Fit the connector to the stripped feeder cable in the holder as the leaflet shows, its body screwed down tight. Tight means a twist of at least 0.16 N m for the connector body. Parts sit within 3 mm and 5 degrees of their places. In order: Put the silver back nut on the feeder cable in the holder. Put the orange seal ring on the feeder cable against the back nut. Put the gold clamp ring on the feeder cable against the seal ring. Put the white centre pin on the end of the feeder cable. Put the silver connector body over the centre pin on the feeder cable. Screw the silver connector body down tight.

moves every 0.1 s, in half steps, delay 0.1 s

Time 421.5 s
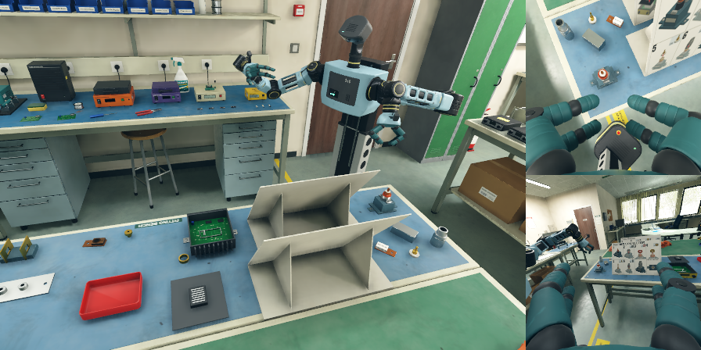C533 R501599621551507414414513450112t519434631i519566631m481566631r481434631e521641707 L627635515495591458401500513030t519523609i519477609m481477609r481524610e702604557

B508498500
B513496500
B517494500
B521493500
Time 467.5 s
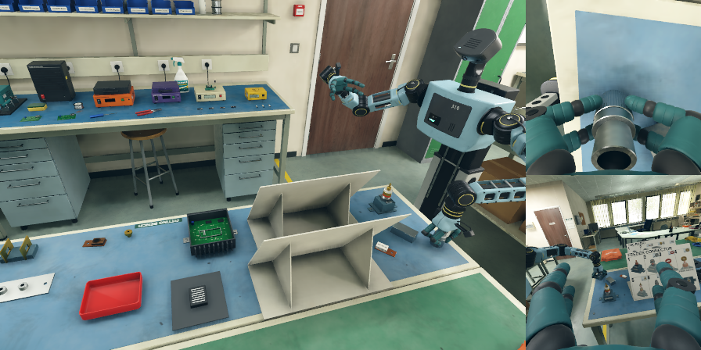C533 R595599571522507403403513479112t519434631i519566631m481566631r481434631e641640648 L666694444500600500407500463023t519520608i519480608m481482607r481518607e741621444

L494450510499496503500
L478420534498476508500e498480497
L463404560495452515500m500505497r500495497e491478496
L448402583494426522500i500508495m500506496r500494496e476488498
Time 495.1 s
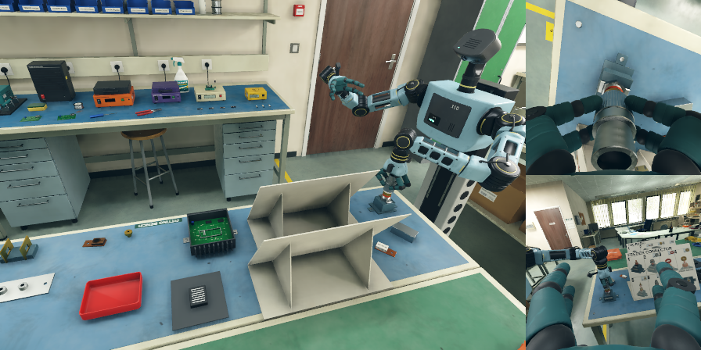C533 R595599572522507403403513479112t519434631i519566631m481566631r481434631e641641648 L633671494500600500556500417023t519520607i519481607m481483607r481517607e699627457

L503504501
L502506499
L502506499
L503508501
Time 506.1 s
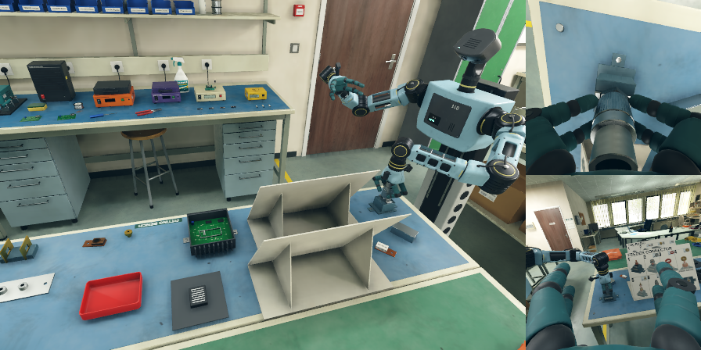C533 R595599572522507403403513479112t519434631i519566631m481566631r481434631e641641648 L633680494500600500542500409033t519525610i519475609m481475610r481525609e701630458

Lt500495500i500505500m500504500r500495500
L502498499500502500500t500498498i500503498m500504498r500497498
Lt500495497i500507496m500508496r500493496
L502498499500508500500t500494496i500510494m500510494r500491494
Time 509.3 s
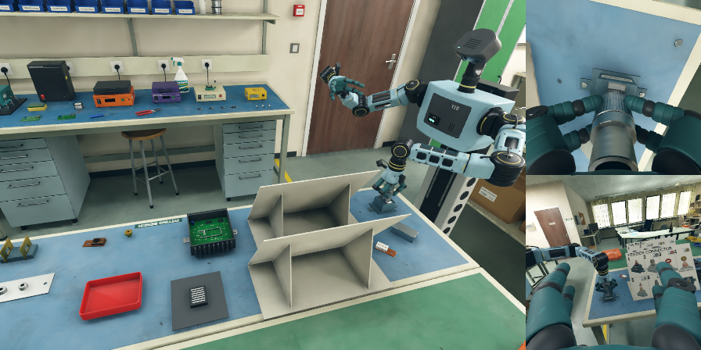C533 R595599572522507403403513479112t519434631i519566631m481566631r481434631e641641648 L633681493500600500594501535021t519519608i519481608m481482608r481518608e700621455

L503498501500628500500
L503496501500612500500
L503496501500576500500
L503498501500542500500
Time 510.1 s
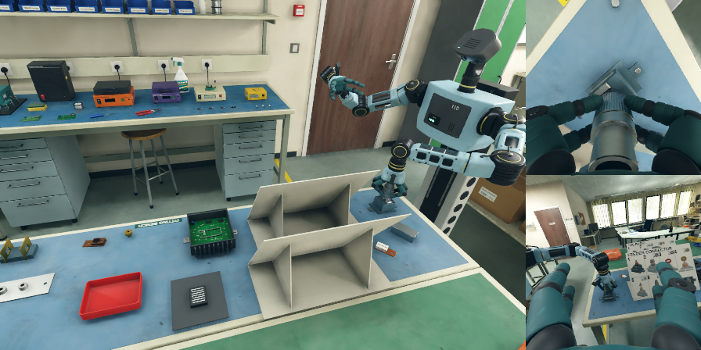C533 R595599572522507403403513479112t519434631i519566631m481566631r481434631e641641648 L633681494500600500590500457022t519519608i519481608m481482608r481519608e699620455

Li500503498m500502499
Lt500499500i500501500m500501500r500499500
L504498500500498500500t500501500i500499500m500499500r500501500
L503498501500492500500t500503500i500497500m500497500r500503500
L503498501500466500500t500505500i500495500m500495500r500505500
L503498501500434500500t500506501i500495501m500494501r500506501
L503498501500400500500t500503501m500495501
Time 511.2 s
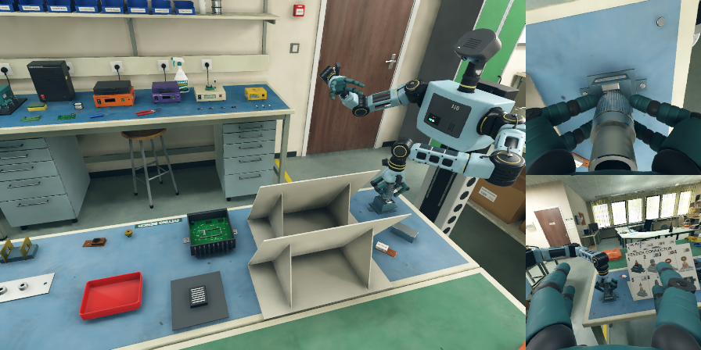C533 R595599572522507403403513479112t519434631i519566631m481566631r481434631e641641648 L633681494500600500595500530034t519525610i519475610m481475609r481525609e700621456

L503498501498354501500
L503498501498354501500
L503498501498354501500
L502500499500354500500
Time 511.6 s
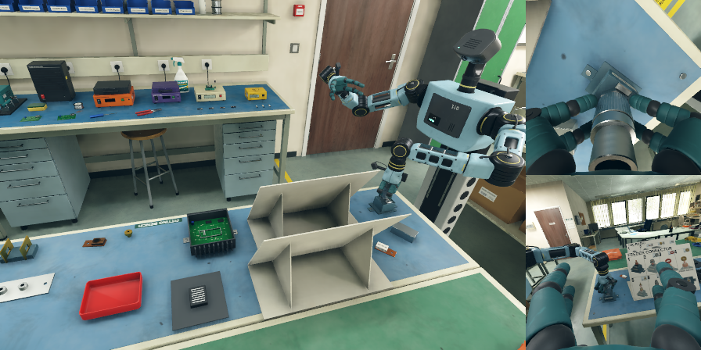C533 R595599572522507403403513479112t519434631i519566631m481566631r481434631e641641648 L633680494500600500553500585034t519525610i519475610m481475609r481525609e699621456

L503500498500354500500
L504500500500354500500
L503498501500354500500
L503498501500352500500
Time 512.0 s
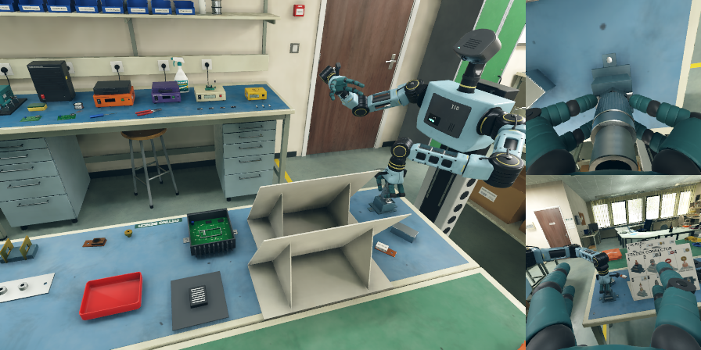C533 R595599572522507403403513479112t519434631i519566631m481566631r481434631e641641648 L633680494500600500476500597034t519525610i519475610m481475609r481525609e700622456

L503500501500352500500
L502498499498354501500
L502500499498354501500
L503500501500354500500
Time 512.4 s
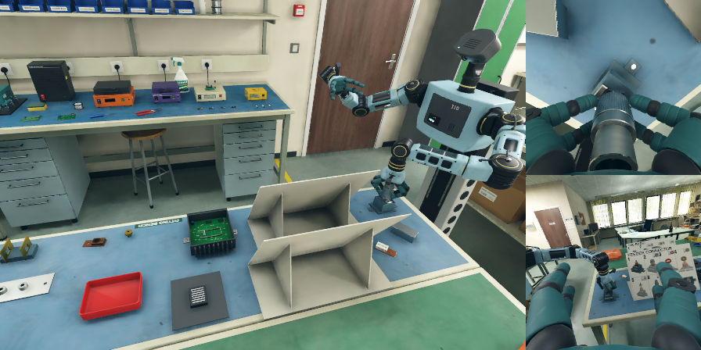C533 R595599572522507403403513479112t519434631i519566631m481566631r481434631e641641648 L633680494500600500409500541034t519525610i519475610m481475609r481525609e700625456

L503500501500354500500
L502498499500354500500
L502498499500354500500
L502498499500352500500
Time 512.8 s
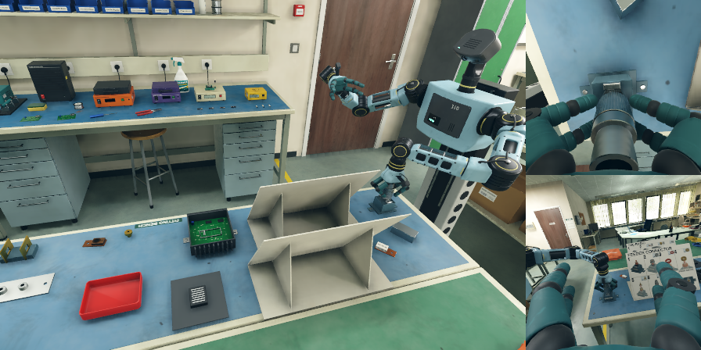C533 R595599572522507403403513479112t519434631i519566631m481566631r481434631e641641648 L633680494500600500404500473034t519525610i519475610m481475609r481525609e700626456

L503500501500352500500
L503500501500352500500
L503500501500356500500
L502498499500368500500e499506503
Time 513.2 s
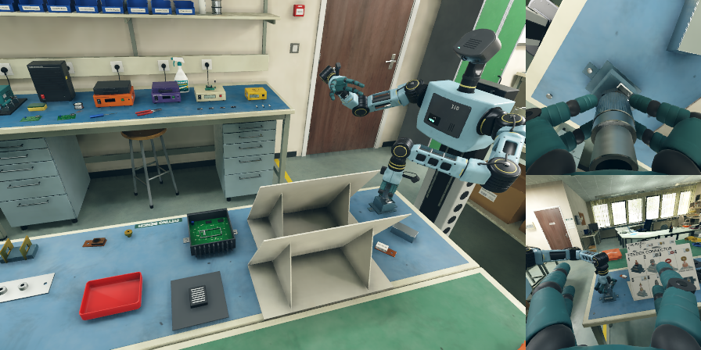C533 R595599572522507403403513479112t519434631i519566631m481566631r481434631e641641648 L633680494500600500454500411034t519525610i519475610m481475609r481525609e700628457

L502500499502386499500
L502498499502422499500
L503500501500456500500
hold
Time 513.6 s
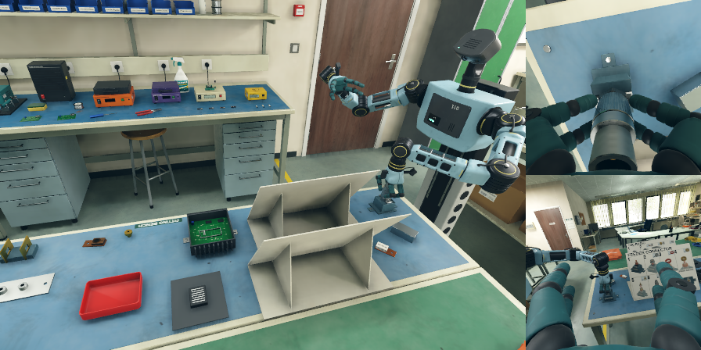C533 R595599572522507403403513479112t519434631i519566631m481566631r481434631e641641648 L633680494500600500517500401034t519525610i519475610m481475609r481525609e700629457

hold
hold
L502498499
Lt500496500i500504500m500505500r500495500
hold
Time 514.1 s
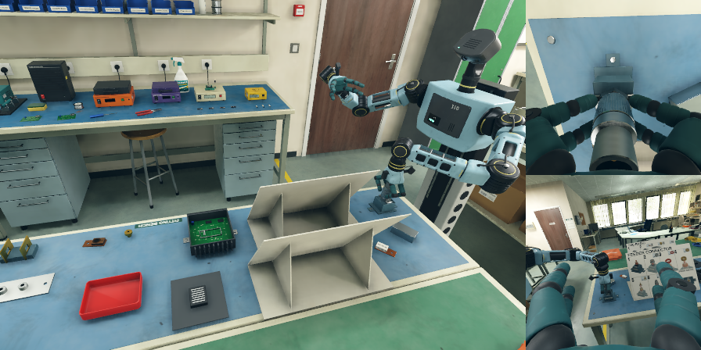C533 R595599572522507403403513479112t519434631i519566631m481566631r481434631e641641648 L633681494500600500525500403034t519525610i519475610m481475609r481525609e700629457

Lt500496500i500504500
L503498501500502500500t500498499i500503499m500502499r500498499
Lt500495496i500508495m500507495r500492495
Lt500494496i500510494m500510494r500490494
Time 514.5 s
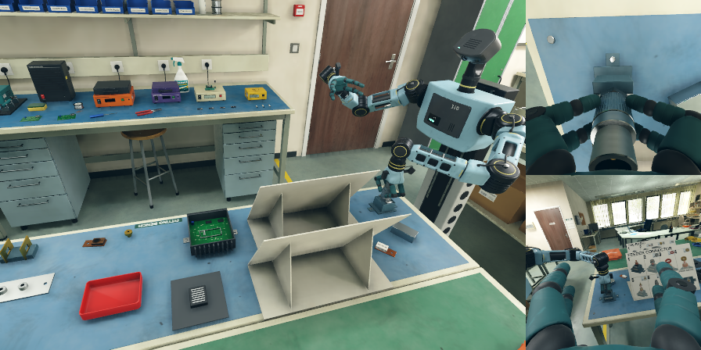C533 R595599572522507403403513479112t519434631i519566631m481566631r481434631e641641648 L633680494500600500524500403026t519521609i519479609m481479609r481521609e700629457

L503498501500508500500i500508495m500508495r500491495
L502498499500534500500t500495498
L502498499500566500500i500506497m500506497r500493497
L503498501500600500500t500497499r500494497
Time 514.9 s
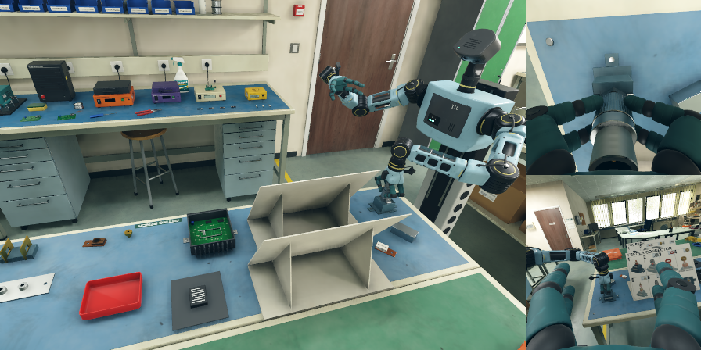C533 R595599572522507403403513479112t519434631i519566631m481566631r481434631e641641648 L633681494500600500515500401020t519518608i519481608m481482608r481518608e700629457

L503498501500624500500
L503498501500636500500
L503498501500642500500
L503498501500646500500
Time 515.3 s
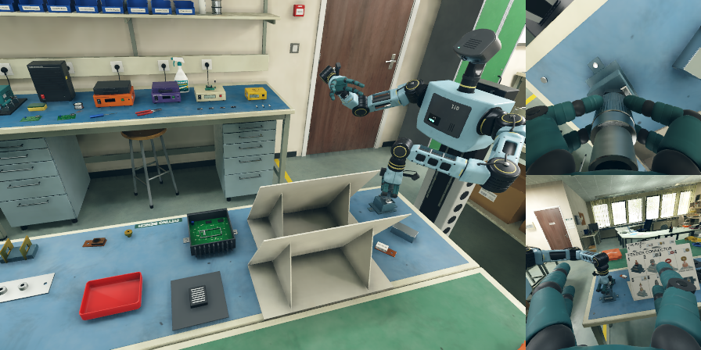C533 R595599572522507403403513479112t519434631i519566631m481566631r481434631e641641648 L633681494501600500460500408021t519518608i519481608m481482608r481518608e700628457

L503498501500648500500
L503498501500648500500i500505497
L503498501500646500500m500505497
L503498501500646500500i500505498
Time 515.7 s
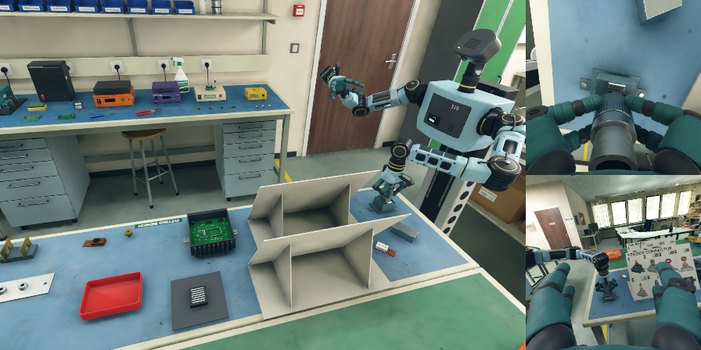C533 R595599572522507403403513479112t519434631i519566631m481566631r481434631e641641648 L633681494501600500406500465021t519518608i519481608m481482608r481518608e700626457

L503498501500646500500
L503498501500648500500
L503498501500648500500
L503498501501648502500
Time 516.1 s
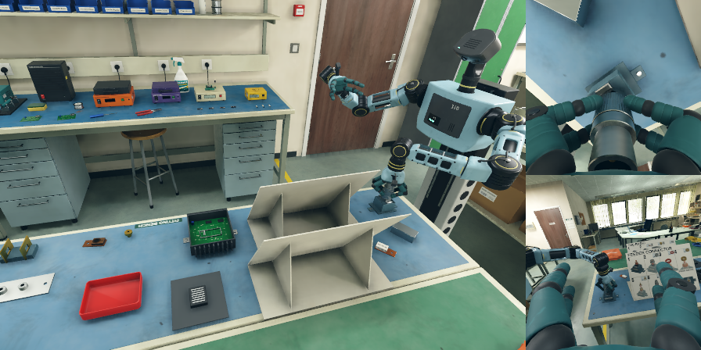C533 R595599572522507403403513479112t519434631i519566631m481566631r481434631e641641648 L633681494501600499410501543021t519518608i519481608m481482608r481518608e700625456

L503498501501646502500m500505498r500495498
L503498501500646500500
L503498501500646500500
L503498501500648500500r500495497
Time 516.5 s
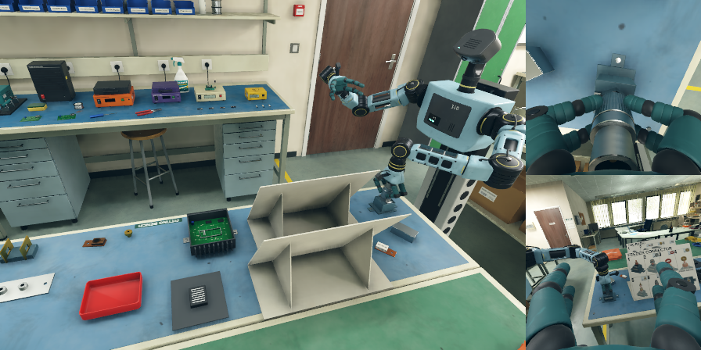C533 R595599572522507403403513479112t519434631i519566631m481566631r481434631e641641648 L633681494500600500468500595021t519518608i519481608m481482608r481518608e700623456

L503498501500648500500
L503498501500648500500
L503498501500646500500
L503498501500646500500t500498499i500504497r500496497
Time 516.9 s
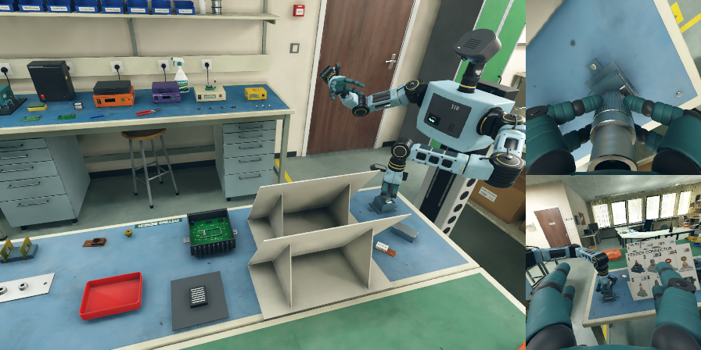C533 R595599572522507403403513479112t519434631i519566631m481566631r481434631e641641648 L633681494500600500547501588021t519518608i519481608m481481608r481518608e700622456

L503498501500646500500m500505497
L503498501500648500500
L503498501500644500500e496486500
L503498501500634500500
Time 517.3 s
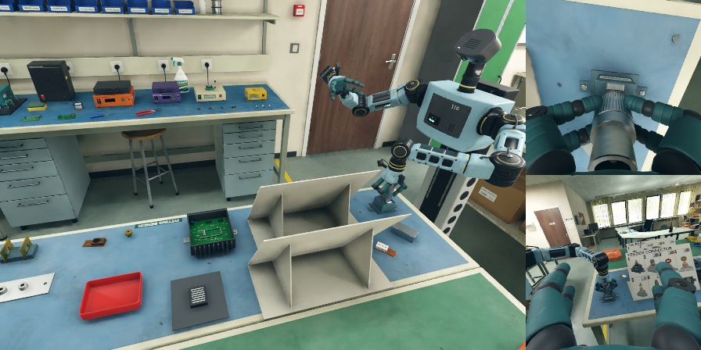C533 R595599572522507403403513479112t519434631i519566631m481566631r481434631e641641648 L633681494500600500598500518021t519518608i519481608m481481608r481519608e700620455

L503498501500616500500
L503498501500580500500i500505498r500495497
hold
hold
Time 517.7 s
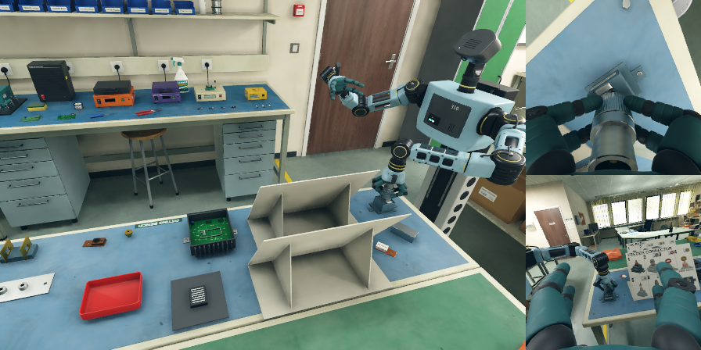C533 R595599572522507403403513479112t519434631i519566631m481566631r481434631e640641648 L633681494500600500592500460021t519518608i519481608m481482608r481519608e699619455

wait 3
Lt500498499i500503498m500504498r500496498
Lt500499499i500501499m500501499r500499499
L503498501500498500500t500501500i500499500m500499500r500501500
L503498501500492500500t500503500i500497500m500497500r500503500
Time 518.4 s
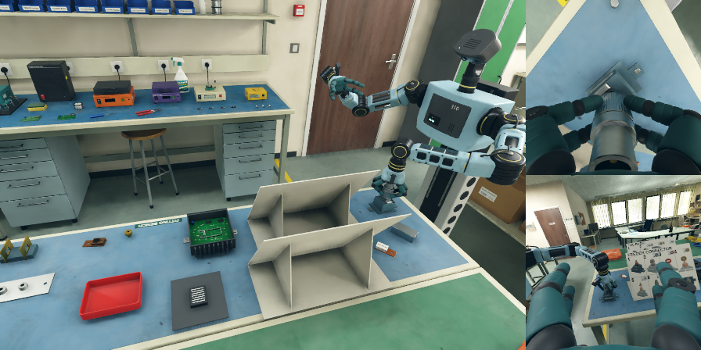C533 R595599572522507403403513479112t519434631i519566631m481566631r481434631e640641648 L633681494500600500590500456022t519519608i519481608m481481608r481519608e699619455

L503498501500466500500t500505500i500495500m500495500r500505500
L502498499500432500500t500506501i500494501m500494501r500506501
L502500499500398500500r500505501
L502500499500372500500t500502501i500498501m500498501r500502501
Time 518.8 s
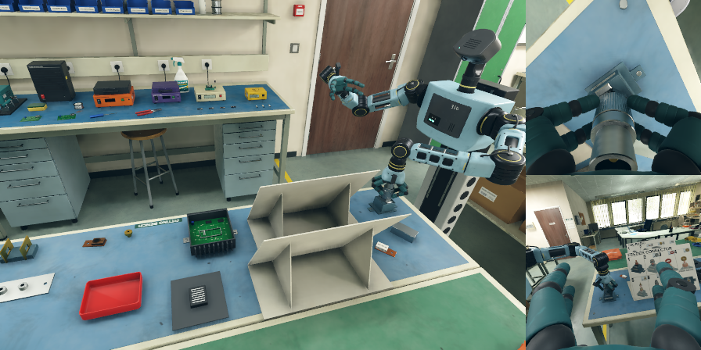C533 R595599572522507403403513479112t519434631i519566631m481566631r481434631e640641648 L633681494500600500595500470031t519523608i519476609m481477609r481523609e699619455

L503500501500358500500
L503500501500352500500
L503498501500350500500
L503498501500350500500
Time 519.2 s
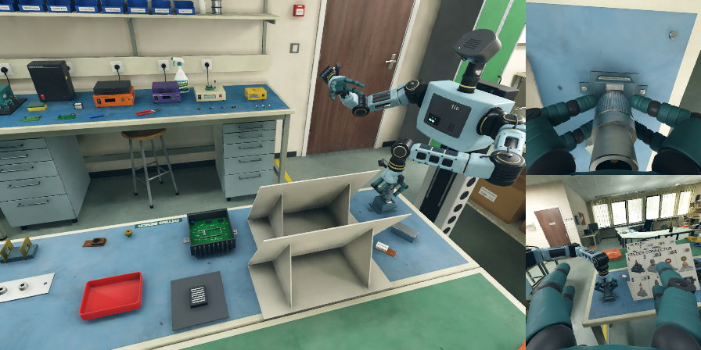C533 R595599572522507403403513479112t519434631i519566631m481566631r481434631e640641648 L633681494500600500591500541034t519525609i519475609m481475610r481525609e699621455

L502498499500350500500
L503500498500350500500
L503500498500350500500
L503500501498350501500
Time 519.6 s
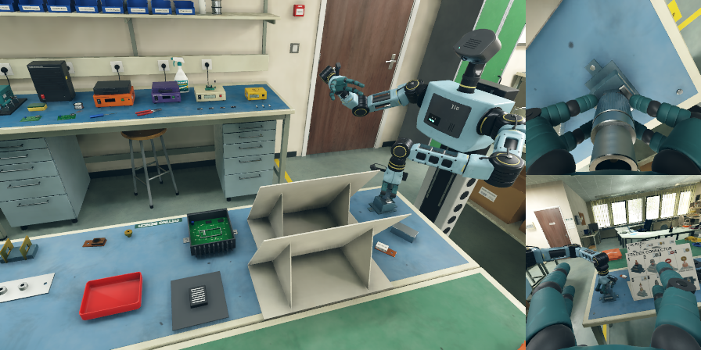C533 R595599572522507403403513479112t519434631i519566631m481566631r481434631e640641648 L633681494500600500522500598034t519525609i519475610m481475610r481525609e700622456

L503498501498350501500
L503500501500350500500
L503498501500350500500
L502498499500350500500e498506504
